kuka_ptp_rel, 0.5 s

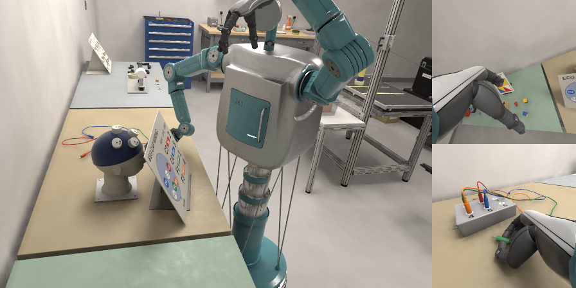R joints 21 70 -95 108 -32 -77 -158, 287 -441 0, 68 12 -72, 17 -98 0, 1, tips 18 35 105, 18 56 108, 6 44 69. L joints 129 36 -63 92 88 -115 55, 429 194 646, 0 0 -100, -100 0 0, 96, tips 15 12 123, 21 -106 124, 4 -106 125. Torso joints 352. Base. Camera 1063 769 793, -64 -63 -45, -73 68 8

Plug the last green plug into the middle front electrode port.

R: PTP_REL {A1 0.76, A2 5.06, A3 0.70, A4 7.76, A5 0.90, A6 -1.58, A7 -2.65}
R: GRIP(0.1)
R: SET_thumb({thumb_x 0.0, thumb_y -5.2, thumb_z 3.1})
R: SET_index({index_x -0.1, index_y 3.9, index_z 2.2})
R: SET_middle({middle_x 0.1, middle_y 0.2, middle_z -5.4})
